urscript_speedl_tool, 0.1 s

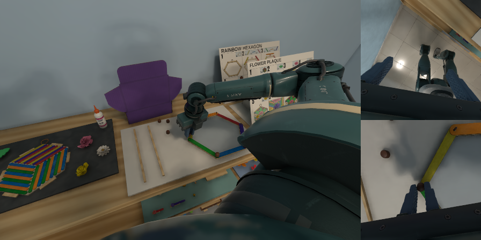R 38 470 437, -7 99 12, 86 0 51, 16. L -327 192 -44, 0 100 0, 75 0 66, 110. Base. Head -41 42. Camera 524, 0 67 74, 100 0 0

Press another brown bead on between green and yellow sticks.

speedl(in_tool([-0.018, 0.003, -0.003, 0.00, 0.00, 0.00]), a=5) # right
rq_move(255) # right
speedl(in_tool([0.000, 0.000, 0.000, 0.00, 0.00, 0.00]), a=5) # left
rq_move(0) # left
set_base([0.000, 0.000, 0.00])
set_head([0.00, 0.00])
